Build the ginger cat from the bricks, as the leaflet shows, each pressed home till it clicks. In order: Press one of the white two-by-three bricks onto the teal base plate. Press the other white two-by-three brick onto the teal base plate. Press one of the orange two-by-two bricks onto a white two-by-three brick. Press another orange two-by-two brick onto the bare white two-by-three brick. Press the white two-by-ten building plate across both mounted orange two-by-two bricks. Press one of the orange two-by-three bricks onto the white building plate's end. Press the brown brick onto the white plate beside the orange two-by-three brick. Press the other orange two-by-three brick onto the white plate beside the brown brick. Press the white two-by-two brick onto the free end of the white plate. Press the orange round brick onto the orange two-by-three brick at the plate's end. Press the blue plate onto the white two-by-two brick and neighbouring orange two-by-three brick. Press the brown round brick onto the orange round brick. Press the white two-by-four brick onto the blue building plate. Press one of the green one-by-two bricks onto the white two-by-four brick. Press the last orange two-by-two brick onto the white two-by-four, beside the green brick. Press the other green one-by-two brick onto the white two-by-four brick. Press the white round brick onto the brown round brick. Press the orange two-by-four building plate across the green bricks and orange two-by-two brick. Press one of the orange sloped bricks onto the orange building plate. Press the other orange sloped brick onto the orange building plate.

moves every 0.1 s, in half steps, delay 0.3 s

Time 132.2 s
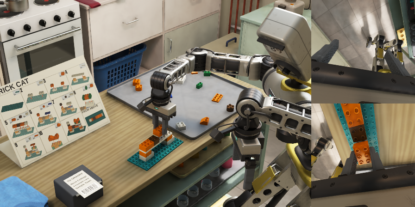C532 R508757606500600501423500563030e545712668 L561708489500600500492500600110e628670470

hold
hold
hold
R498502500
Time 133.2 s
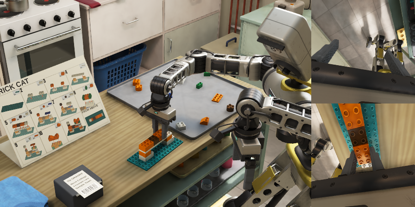C532 R508761606500600501423499563030e545713668 L561708489500600500492500600110e628670470

R502532502
R502538502
R502538502
R502544502
hold
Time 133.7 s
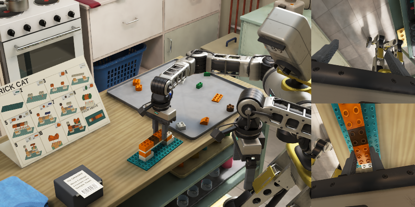C532 R508761606499600500423499563030e545714668 L561708489500600500492500600110e628670470

hold
R502548502
R502552502
hold
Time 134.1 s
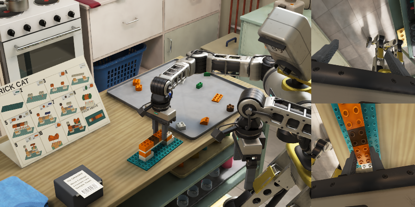C532 R508762606499600500423499563030e545714667 L561708489500600500492500600110e628670470

hold
R502528502
R500506502500498498510
R500500500
hold
R502498500
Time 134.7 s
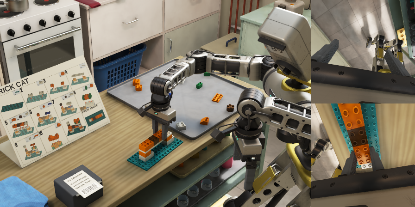C532 R508762606500600500422500563037e545714668 L561708489500600500492500600110e628670470

R500496500
R500484500
R502468502500502500500
R509456513500508500500
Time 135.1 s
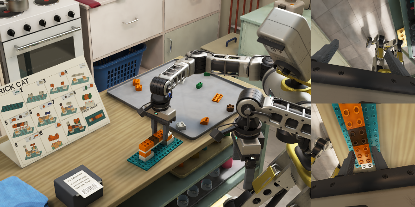C532 R508761606500600500422500563040e545713668 L561708489500600500492500600110e628670470

R518454529500514500500
R531468548500524500500
R542486562500532500500
R546506567500534500500
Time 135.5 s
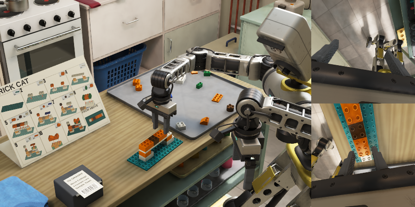C532 R510753609500600500426500567040e546710671 L561708489500600500492500600110e628670470

R546522567500534500500
R546532567500534498500
R546536567500534498500
R540538560500530500500
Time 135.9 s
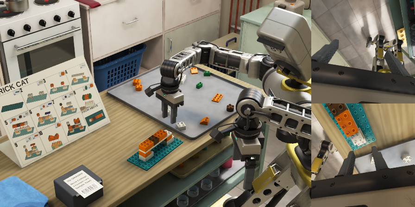C532 R519753623499600500445500583040e554711686 L561708489500600500492500600110e628670470

R533540548502524500500
R522540531502516498500
R511534517500508500500
R504522508
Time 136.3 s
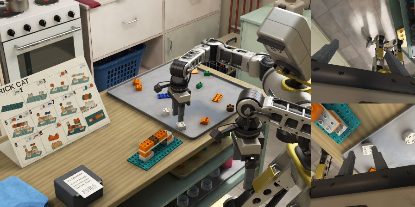C532 R528761636500600500465500594040e565714698 L561708489500600500492500600110e628670470

R502508502500500500500
hold
hold
R500518498
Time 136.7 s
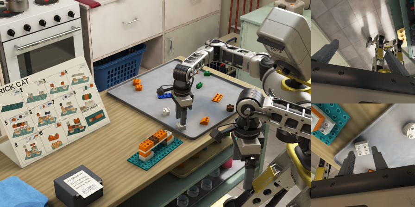C532 R530766639500600500469500595040e568716700 L561708489500600500492500600110e628670470

R500536498
R502534498
R502524498
R500512500
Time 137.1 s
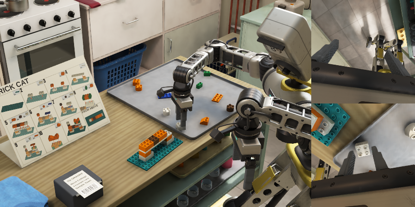C532 R530770639500600500469500595040e568717700 L561708489500600500492500600110e628670470

hold
hold
hold
R500500500500500500460
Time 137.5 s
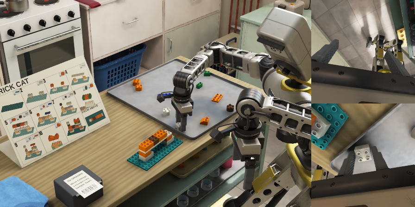C532 R530773639500600500469500595040e568719700 L561708489500600500492500600110e628670470

hold
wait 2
R500492500
R500478500
R498460496500498500500
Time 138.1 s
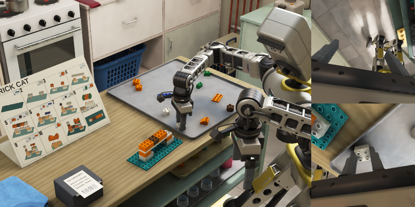C532 R530773639500600500469500595030e568719700 L561708489500600500492500600110e628670470

R493448490500492500500e485478489
R485446477500484498500e475474481
R476450461500476498500
R471456452500470500500
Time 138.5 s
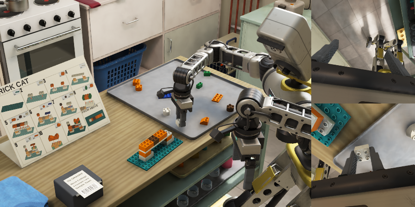C532 R529765638500600500466500594030e566716699 L561708489500600500492500600110e628670470

R469464450500468500500
R467472450500466500500
R467480450500466500500
R469486452500468502500
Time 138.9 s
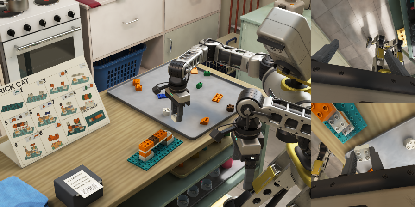C532 R523755628501600500447500585030e558712690 L561708489500600500492500600110e628670470

R473494456500472502500
R478504465500478500500
R485514477500484500500
R491516487500490500500
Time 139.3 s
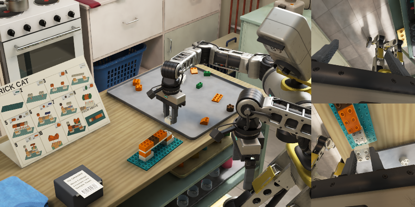C532 R517752617500600500428500570030e550710680 L561708489500600500492500600110e628670470

hold
hold
hold
hold
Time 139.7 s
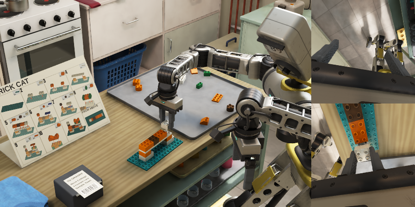C532 R515755614501600501423500563030e548711676 L561708489500600500492500600110e628670470

R500508500
R498518502
R498524500
R498524498
R500516498
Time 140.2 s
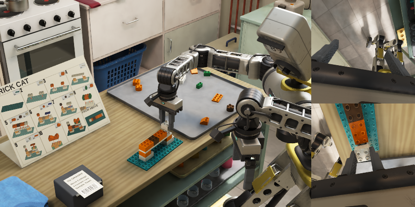C532 R515756614501600501423500563030e549712676 L561708489500600500492500600110e628670470

hold
hold
hold
R498500500
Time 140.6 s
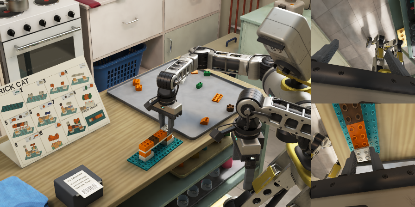C532 R514760613501600501423500564030e549713676 L561708489500600500492500600110e628670470

R498502500
R498504500
R500508500
R500510500
R500514500
R500518500
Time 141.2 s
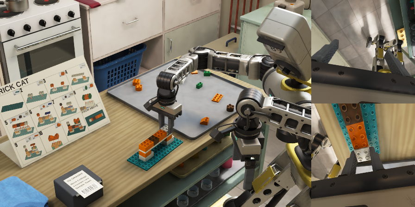C532 R514760614500600501423500564030e549714676 L561708489500600500492500600110e628670470

R500524502
R502528502
R502528502
R502534502
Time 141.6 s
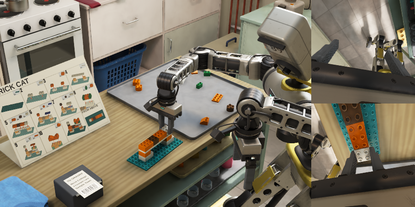C532 R514761613500600500423500563030e549714676 L561708489500600500492500600110e628670470

R502538502
R502544504
R502548504
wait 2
R502526502
R500504502500500498510
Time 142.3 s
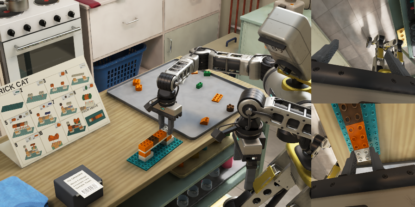C532 R514761613499600500423500563030e549714676 L561708488500600500492500600110e628670470

R500500500
R500496500
R502478500
R498462504500502500500
R493452520498510502500
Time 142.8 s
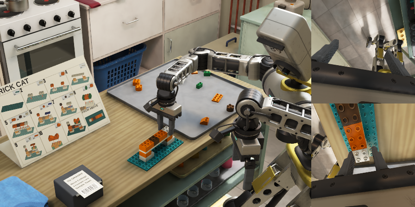C532 R514761613500600500423500563040e549714676 L561708489500600500492500600110e628670470

R490452539498520502500
R484468559496528504500
R480486573494534506500
R479500579494536506500
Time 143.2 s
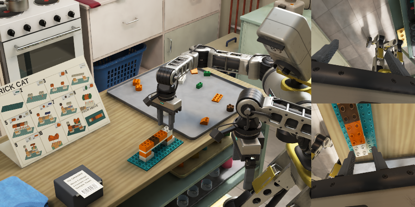C532 R513753617499600499426500567040e550710679 L561708488500600500492500600110e628670470

R479506579496536506500
R477508580496536506500
R477510580496536508500
R479510579498536508500
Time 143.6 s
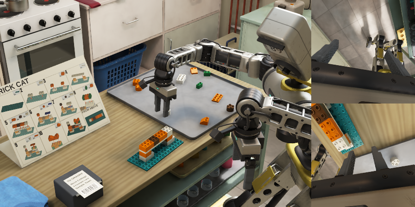C532 R508750632495600496446500584040e557710690 L561708489500600500492500600110e628670470

R479512579498536508500
R479512581498538508500
R477512582498538508500
R479510581500536508500
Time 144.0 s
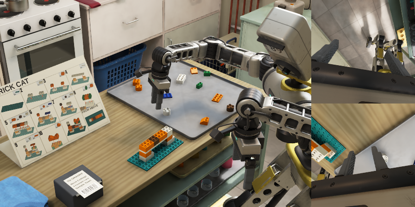C532 R503752650488599496471500596040e565712699 L561708489500600500492500600110e628670470

R479510581500536508500e527496520
R479510581500536508500
R479510581502536508500
R479512581502536508500
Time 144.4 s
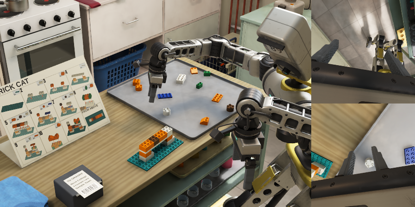C532 R498755668481598499499500600040e571712704 L561708489500600500492500600110e628670470

R479512581502536508500
R479512581502536508500
R479510583504536508500
R479510583504538508500
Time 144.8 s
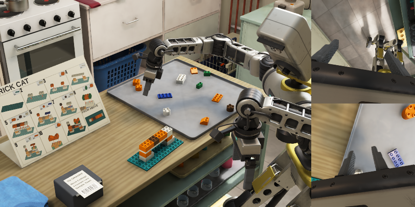C532 R493757686476597506526500596040e574713706 L561708489500600500492500600110e628670470

R479510581504536508500
R481514577506534508500
R484518573506532506500
R489526553504524504500
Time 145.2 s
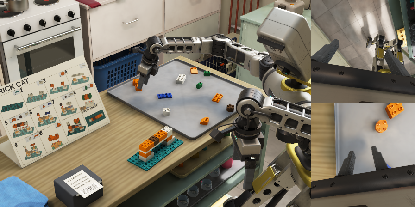C532 R488759704474595515552501585040e573713705 L561708489500600500492500600110e628670470

R492528533502514504500
R497518516502506502500
hold
hold
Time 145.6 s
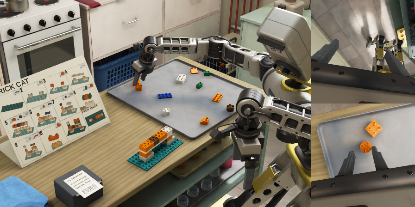C532 R484764718475594524569500573040e571715703 L561708489500600500492500600110e628670470

hold
R500516500500502500500
R500532500
R498532500500502500500
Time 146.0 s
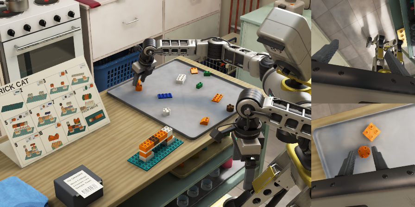C532 R484766719474593525570500572040e571715703 L561708489500600500492500600110e628670470

R500522500
R500512500
hold
hold
